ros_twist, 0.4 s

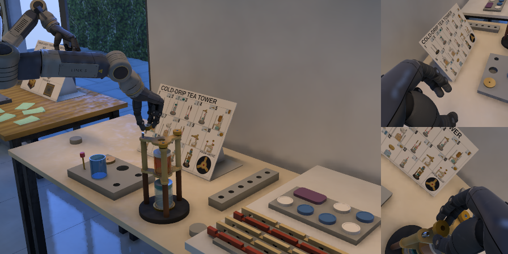R 443 -490 288, 0 0 -100, 97 24 0, 20, tips 15 31 124, 24 65 125, 7 66 125, -10 43 56, -22 42 51. L 463 157 396, -24 -35 -91, -82 58 0, 32, tips 15 -24 124, 24 -70 125, 6 -70 125, -10 -40 66, -21 -39 60. Base. Camera -240 -1643 772, 56 76 -35, 80 -60 -2

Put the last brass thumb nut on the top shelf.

right_twist: {linear: {x: -0.006, y: 0.003, z: -0.002}, angular: {x: 0.00, y: 0.00, z: 0.00}}
right_gripper: {position: 0.005}
right_thumb: {thumb_x: 0.000, thumb_y: 0.000, thumb_z: 0.000}
right_index: {index_x: 0.000, index_y: 0.000, index_z: 0.000}
right_middle: {middle_x: 0.000, middle_y: 0.000, middle_z: 0.000}
right_ring: {ring_x: 0.000, ring_y: 0.000, ring_z: 0.000}
right_little: {little_x: 0.000, little_y: 0.000, little_z: 0.000}
left_twist: {linear: {x: 0.000, y: 0.000, z: 0.000}, angular: {x: 0.00, y: 0.00, z: 0.00}}
left_gripper: {position: 0.032}
left_thumb: {thumb_x: 0.000, thumb_y: 0.000, thumb_z: 0.000}
left_index: {index_x: 0.000, index_y: 0.000, index_z: 0.000}
left_middle: {middle_x: 0.000, middle_y: 0.000, middle_z: 0.000}
left_ring: {ring_x: 0.000, ring_y: 0.000, ring_z: 0.000}
left_little: {little_x: 0.000, little_y: 0.000, little_z: 0.000}
cmd_vel: {linear: {x: 0.000, y: 0.000}, angular: {z: 0.000}}
